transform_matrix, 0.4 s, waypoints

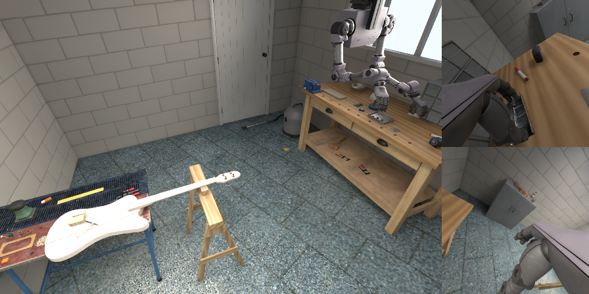R 505 -175 1156, 0 -8 -100, 94 -33 3, 96, tips 15 -12 123, 26 105 124, 5 106 125, -16 106 122, -40 102 103. L 492 278 983, 1 0 -100, -97 -24 -1, 62, tips 13 -10 124, 24 -84 126, 5 -89 126, -14 -79 122, -35 -80 109. Base. Camera 1559 -1651 1953, -78 22 -59, 32 94 -7
right matrix: 0.327 0.945 0.001 0.505 0.942 -0.326 -0.083 -0.175 -0.078 0.028 -0.997 1.156; gripper: 0.096; thumb: 0.015 -0.012 0.123; index: 0.026 0.105 0.124; middle: 0.005 0.106 0.125; ring: -0.016 0.106 0.122; little: -0.040 0.102 0.103
left matrix: 0.244 -0.970 0.005 0.492 -0.970 -0.244 0.004 0.278 -0.003 -0.006 -1.000 0.983; gripper: 0.062; thumb: 0.013 -0.010 0.124; index: 0.024 -0.084 0.126; middle: 0.005 -0.089 0.126; ring: -0.014 -0.079 0.122; little: -0.035 -0.080 0.109
base: 0.000 0.000 0.000

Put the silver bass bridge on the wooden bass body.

right matrix: 0.327 0.945 0.001 0.505 0.942 -0.326 -0.084 -0.176 -0.079 0.029 -0.996 1.156
left matrix: 0.244 -0.970 0.005 0.492 -0.970 -0.244 0.003 0.277 -0.002 -0.006 -1.000 0.983; gripper: 0.047; thumb: 0.018 -0.047 0.116; index: 0.022 -0.062 0.123; middle: 0.005 -0.077 0.124
base: 0.007 -0.035 -0.027
